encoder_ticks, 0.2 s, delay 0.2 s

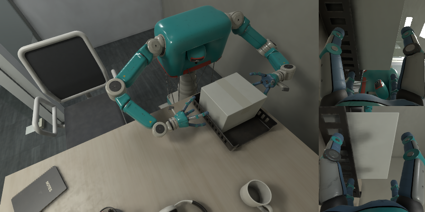R joints 54 74 -65 92 3 62 113, 467 -223 112, -1 100 0, 71 1 71, 126, tips 0 -71 124, 73 0 123, 0 73 123, -69 0 125. L joints 35 46 -26 97 -44 57 -32, 471 126 105, 1 -100 -1, 71 -1 70, 126, tips 0 73 123, 70 0 124, 0 -67 125, -73 0 123. Torso joints 285. Camera 821 -519 753, -59 17 -79, 41 90 -11
2666,2891,1304,3092,2087,2759,3330,126,0,-71,124,73,0,123,0,73,123,-69,0,125,2447,2577,1749,3152,1552,2691,1689,126,0,73,123,70,0,124,0,-67,125,-73,0,123,285

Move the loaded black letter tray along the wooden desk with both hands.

2705,3075,1318,3255,2067,2725,3414,126,0,-73,123,73,0,123,0,73,123,-73,0,124,2443,2736,1796,3331,1543,2645,1847,126,0,73,123,72,0,123,0,-72,123,-73,0,123,284
